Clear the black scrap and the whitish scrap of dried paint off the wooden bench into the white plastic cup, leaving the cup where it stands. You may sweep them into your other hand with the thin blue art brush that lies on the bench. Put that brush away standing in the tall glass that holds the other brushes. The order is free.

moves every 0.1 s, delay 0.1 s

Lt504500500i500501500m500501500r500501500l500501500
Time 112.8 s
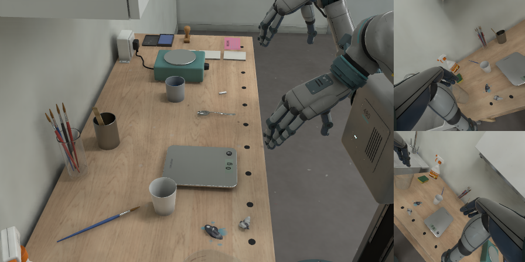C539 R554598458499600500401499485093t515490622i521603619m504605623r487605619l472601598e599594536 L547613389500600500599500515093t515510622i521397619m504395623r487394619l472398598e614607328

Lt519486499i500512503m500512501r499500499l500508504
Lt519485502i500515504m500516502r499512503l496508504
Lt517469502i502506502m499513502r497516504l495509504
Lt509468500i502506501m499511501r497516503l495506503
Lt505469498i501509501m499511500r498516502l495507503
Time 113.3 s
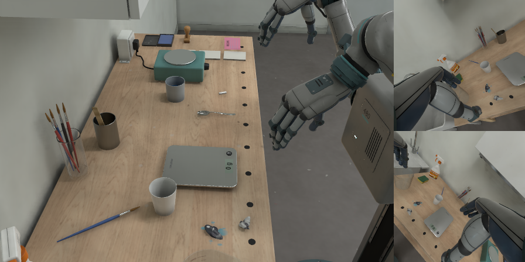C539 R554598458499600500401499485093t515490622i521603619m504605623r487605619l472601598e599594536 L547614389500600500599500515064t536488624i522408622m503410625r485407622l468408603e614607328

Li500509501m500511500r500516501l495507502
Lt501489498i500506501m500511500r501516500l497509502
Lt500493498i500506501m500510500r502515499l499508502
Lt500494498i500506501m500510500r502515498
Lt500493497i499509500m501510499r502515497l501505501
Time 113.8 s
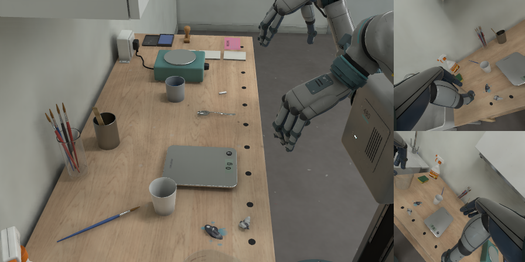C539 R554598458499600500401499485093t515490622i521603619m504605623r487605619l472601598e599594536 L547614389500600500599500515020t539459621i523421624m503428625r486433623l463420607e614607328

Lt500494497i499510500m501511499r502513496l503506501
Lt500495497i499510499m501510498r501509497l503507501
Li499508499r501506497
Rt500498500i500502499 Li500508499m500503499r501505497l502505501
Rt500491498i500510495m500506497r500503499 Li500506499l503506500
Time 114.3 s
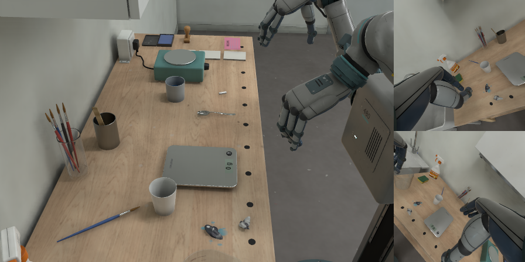C539 R554598458499600500401499485093t515490622i521604619m504605623r487605619l472601598e599594536 L547614389500600500599500515000t539452617i521434623m504441623r488448618l466428608e614607328

Rt499482493i500518490m500513492r500507497l499506496 Li500506499l503506500
Rt499478487i500522484m500519487r500519488l499511492 Li499506499l503507500
Rt501481485i500516486m500518485r500520485l498517485 Li499506499
Rt499490490m500511490r500517486l498515484 Li500503499l502505500
Rt501496494i500504494m500509492r500508492 Li501500500l503506499
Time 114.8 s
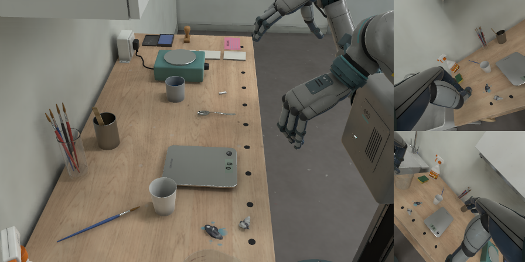C539 R554598458499600500401499485093t515464607i521628602m504627607r487627605l470618585e599594536 L547614389500600500599500515000t539452617i521444621m504441623r488450616l470437608e614607328

Rm500505496r500505494 Li500499500
Rl499503496
R500502499498501498500r500502498 Ll500502500
R500506496495503495500e489506501 Li500501500l501502500
R499510493492504492500e483509501 Ll500501500
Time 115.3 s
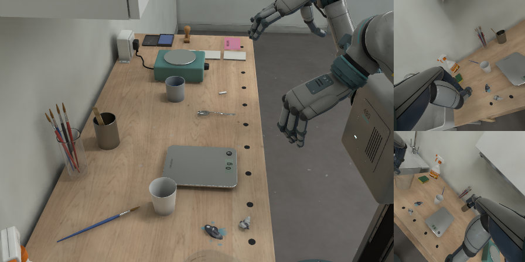C539 R554599458503600497401502487093t515463605i521630599m504632603r487632599l468624577e597595536 L548613389500600500599500515000t539452617i521443622m504441623r488450616l473443607e614607328

R498515491490505489500e484511502 Li501500500l500499500
R499518489489507488500e485512503 Li500499500
R500519487488507488500e485513504
R500521485487507488500e486514505
R501524484487507487500e489515505 Li500501500
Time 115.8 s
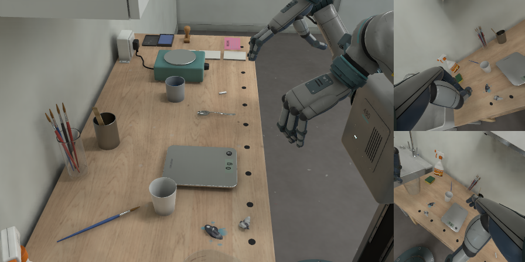C539 R555609450522594474403522496093t515463605i521630599m504632603r487632599l468624577e589602538 L547613389500600500599500515000t539452617i521442622m504441623r488450616l473442608e614607328

R500526482488507487500
R500528481488507488500 Li500501500
R501531479487507488500 Li500499500
R501532478487507488500
R501532478488507488500
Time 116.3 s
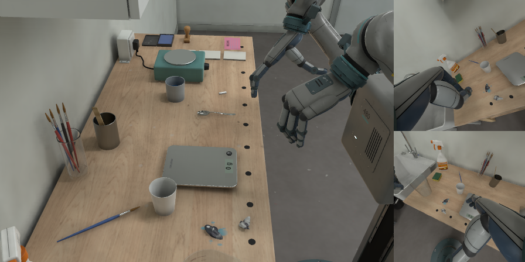C539 R556623439537580452409542501093t515463605i521630599m504632603r487632599l468624577e583610540 L547614389500600500599500515000t539452617i521443622m504441623r488450616l473442608e614607328

R501533477488506488500
R501533477487507488500 Li500501500
R502532478487507487500
R502531480488507487500
R501529481488507488500 Li500499500
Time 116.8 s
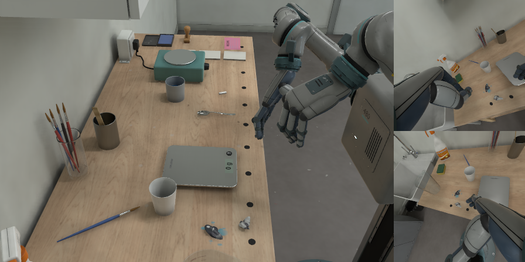C539 R557640426546556431422562499093t515463605i521630599m504632603r487632599l468624577e577621541 L547614389500600500599500515000t539452617i521443622m504441623r488450616l473442608e614607328

R501527482487507488500 Li500499500
R501526483488507488500
R501524485488507488500
R502522486488507488500 Li500501500
R501521488488508488500
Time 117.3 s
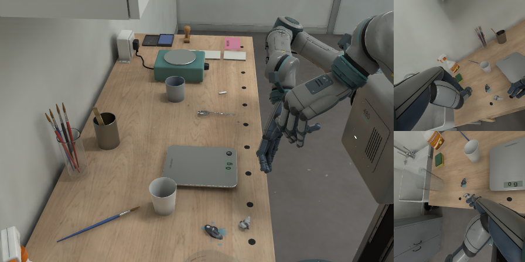C539 R558654415545524414440579490093t515463605i521630599m504632603r487632599l468624577e573634543 L547614389500600500599500515000t539452617i521442622m504441623r488450616l473442608e614607328

R501519489488508488500
R502517490488507488500 Li500499500
R502516491488507488500 Li500499500
R501515491488507488500 L498507502500501500500
R501513492488507488500 L495519504500504501500
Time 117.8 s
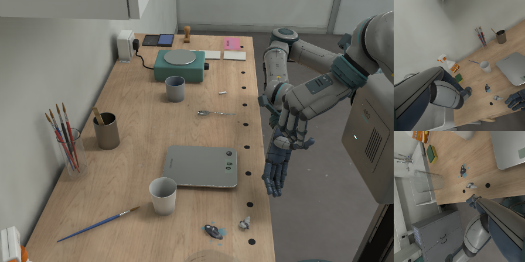C539 R558661410536496407456587479093t515463605i521630599m504632603r487632599l468624577e573643544 L547614390500600500599500515000t539452617i521442622m504441623r488450616l473442608e614607328

R502512493488507488500 L491532506501506501500i500501500
R502511494488507488500 L488542508502508502500
R502511494488507487500e501521498 L486548510502509502500
R502510494488507487500 L486550510501509502500i500499500
R502509495488507488500 L486549510501509502500i500499500
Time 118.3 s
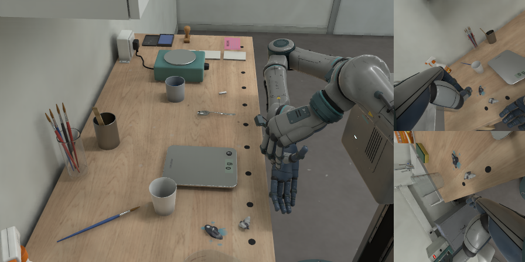C539 R558666406520467408473589463093t515463605i521630599m504632603r487632599l468624577e573653544 L541635394498600502600502501000t539452617i521443622m504441623r488450616l473442608e611616324

R503508495488507488500 L486549510502510503500
R503507496488506487500 L486549510502510503500
R502506497488507487500 L486550510502509502500i500501500
R501508497488507488500 L486550511502509502500
R500514497488507488500 L486549511502509503500
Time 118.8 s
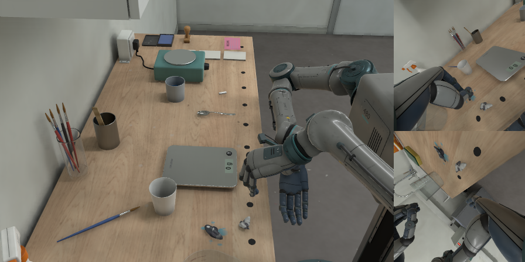C539 R559670403496443418488582443093t515463605i521630599m504632603r487632599l468624577e582681541 L533665400495600505598506482000t539452617i521442622m504441623r488450616l473442608e607628320

R498523498490506491500 L487547509501509503500
R496532499495504494500 L488544508501508502500i500499500
R494533500 L490535507501506502500e491513500
R492528501 L492527505501504502500
R492518501500500500500 L495516502501502501500
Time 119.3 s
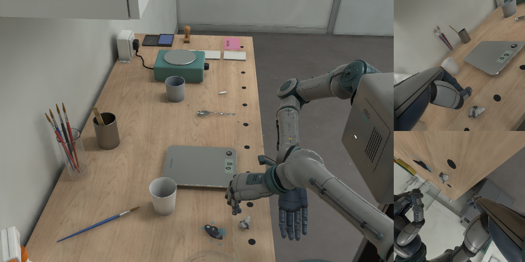C539 R556684403486436424492577437093t515463605i521630599m504632603r487632600l468624577e587688538 L527686405492599508595510470000t539452617i521442622m504441623r488450616l473442608e602634321

R494509501 Li500501500
R496503501 L500501500
hold
hold
L500501500
L500507500i500499500
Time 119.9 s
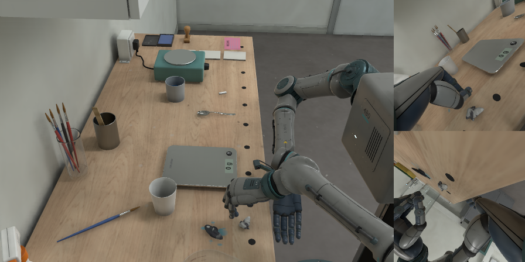C539 R554686403486436424492577437093t515463605i521630599m504632603r487632600l468624577e585687538 L526687405492599508595510469000t539452617i521443622m504441623r488450616l473442608e602635321

L500514500
L500520500
L500523500
L500519500i500501500
L500514500
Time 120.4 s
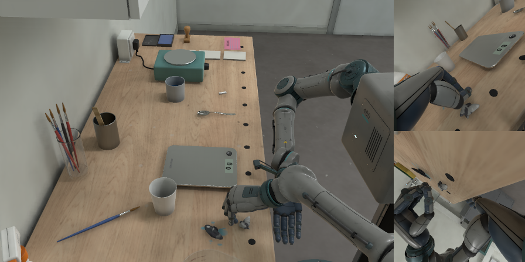C539 R554686403486436424493577437093t515463605i521630599m504632603r487632600l468624577e585687538 L526696405492599508595510469000t539452617i521442622m504441623r488450616l473442608e601638321

L500509500
L500506500i500499500
L500503500i500499500
Lm500499500
Lm500498501
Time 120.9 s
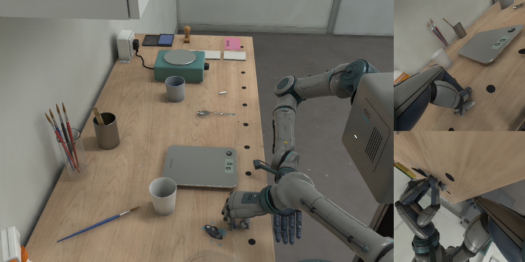C539 R554686403486436424492577437093t515463605i521630599m504632603r487632600l468624577e585687538 L526700405491599508594511469000t539452617i521442622m504442623r488450616l473442608e600638321

hold
Li500501500m500497502
L504500500499500498500
L508498500499500497500
L513499501498500495500
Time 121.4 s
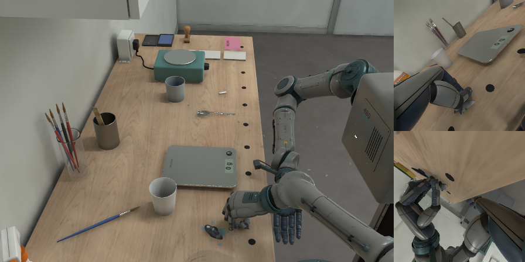C539 R554686403486436424493577437093t515463605i521630599m504632603r487632600l468624577e585687538 L528699405493600507595509469000t539452617i521443622m504439624r488450616l473442608e601638321

L518499501497500493500i500499500m500501499
L521499501496500492500m500504498
L521499501495500492500m500506497
L520499501495501492500m500503499
L520500501496501492500i500501500m500499500e499498501
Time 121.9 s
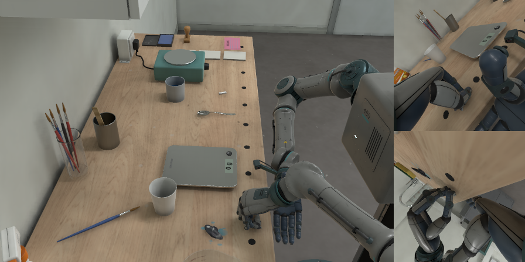C539 R554686403486436424492577437093t515463605i521630599m504632603r487632600l468624577e585687538 L538699405506600501595495469000t539452617i521442622m504443622r488450616l473442608e601635321

L520500501496500492500m500498501
L520500501496500492500
L519499501496500492500
L518500500496500492500i500499500
L515500500497500492500
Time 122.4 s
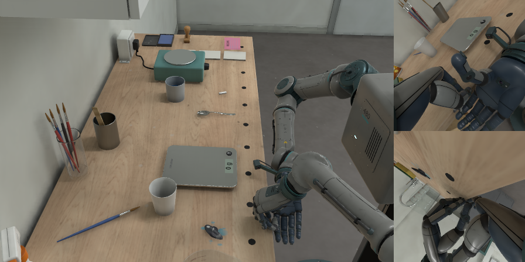C539 R554686403486436424492577437093t515463605i521630599m504632603r487632600l468624577e585687538 L549698405520598494593479469000t539452617i521443622m504441623r488450616l473442608e600633322

L513501499498500492500
L509501499498500494500
L506501500498500496500i500501500
hold
L501500500500500499500
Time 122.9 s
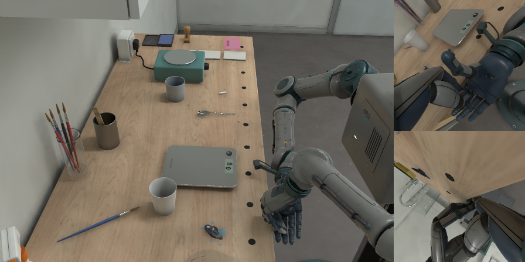C539 R554686403486436424493577437093t515463605i521630599m504632603r487632600l468624577e585687538 L555699405531595490590468471000t539452617i521442622m504441623r488450616l473442608e598631324

L500500500
Li500499500m500499500
hold
L499499499
L497489496m500501500
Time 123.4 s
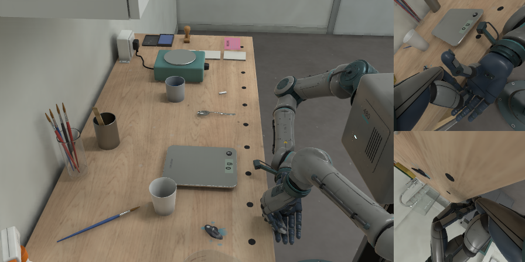C539 R554686403486436424493577437093t515463605i521630599m504632603r487632600l468624577e585687538 L555699405531595490590467470000t539452617i521442622m504441623r488450616l473442608e598631324

L495477491500499501500i500501500m500501500
L492469479500494502500
R500499499 L490468468500490504500
R501493499 L491475462501486506500
R503485499 L493484460501484506500i500499500
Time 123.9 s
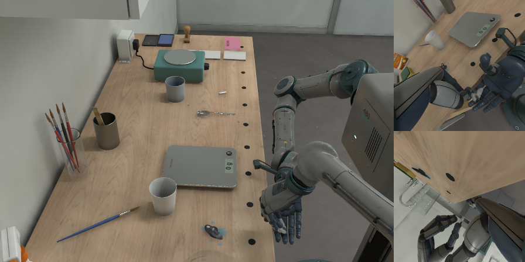C539 R554686403486436424493577437093t515463605i521630599m504632603r487632599l468624577e585687538 L551685395527596494594472480000t539452617i521443622m504441623r488450616l473442608e607631320

R504477500 L495490463500485506500
R503470500 L495492468500486505500
R500464500 L496494475500489504500
R496461500 L497496482500492503500i500501500
R487462503500501500500 L498498491
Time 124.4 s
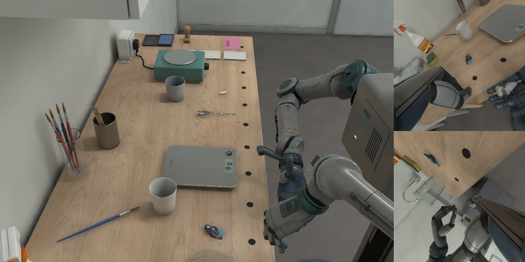C539 R555668403486437424493577437093t515463605i521630599m504632603r487632600l468624577e586689538 L548680377518598502598482505000t539452617i521442622m504441623r488450616l473442608e624641315

R476466507502501500500 L499500497
R467477510503502499500 L499501500499500500500
R461487512504502499500 Li500499500
R461491513504503500500e483451511
R463493513504504500500e492471506
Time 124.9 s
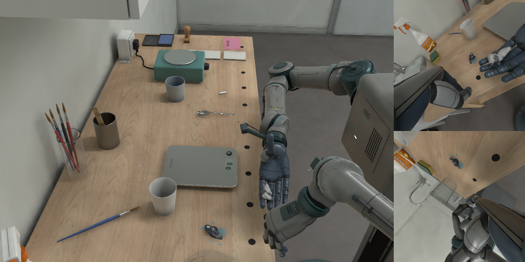C539 R539657408483441421491580441093t515463605i521630599m504632603r487632600l468624577e577673541 L548680376518598502598482506000t539452617i521443622m504441623r488450616l473442608e625641315

R464494512504503500500e497491501 L501500500
R460493514505502499500 Li500501500
R458493514505502499500
R459494513505503499500
R460496512506503499500
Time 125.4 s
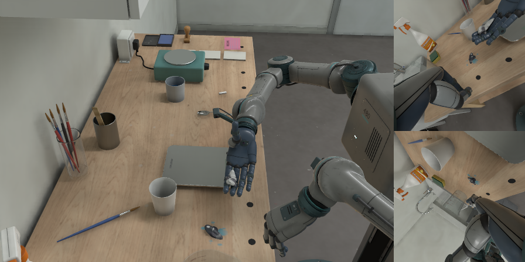C539 R516653415478449417490586450093t515463605i521630599m504632603r487632600l468624577e574667541 L548680376517598502598482506000t539452617i521443622m504441623r488450616l473442608e625641315

R461497511507503499500 Li500499500
R462499510507503499500
R463501509508503498500
R465503509508503498500
R465503508508502498500 Li500501500
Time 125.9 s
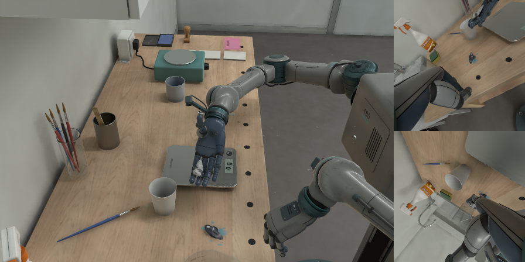C539 R497653420473460412490592461093t515463605i521630599m504632603r487632600l468624577e569663537 L548680376518598502598482506000t539452617i521442622m504441623r488450616l473442608e625641315

R467503507508502498500
R469502507508502498500
R475501506506502499500
R482501504504502499500 Li500499500
R489501503503502499500
